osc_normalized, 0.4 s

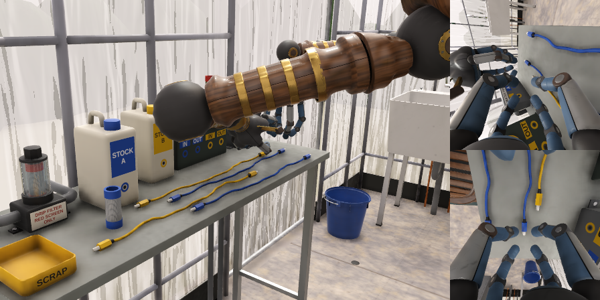R 651 -272 78, 1 1 -100, 73 -68 0, 43, tips 0 -32 179, 32 0 179, 0 31 178, -31 0 179. L 645 -113 94, 15 -88 -44, -75 18 -63, 43, tips 0 31 179, 31 0 178, 0 -31 178, -31 0 178. Base. Camera -87 1067 462, 57 -77 -29, -80 -60 2

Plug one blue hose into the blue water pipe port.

[-0.007, 0.005, -0.103, -0.005, 0.003, -0.007, 0.56, 0.000, 0.000, 0.000, 0.000, 0.000, 0.000, 0.000, 0.000, 0.000, 0.000, 0.000, 0.000, 0.000, 0.000, 0.000, 0.000, 0.000, 0.000, 0.56, 0.000, 0.000, 0.000, 0.000, 0.000, 0.000, 0.000, 0.000, 0.000, 0.000, 0.000, 0.000, 0.000, 0.000, 0.000]
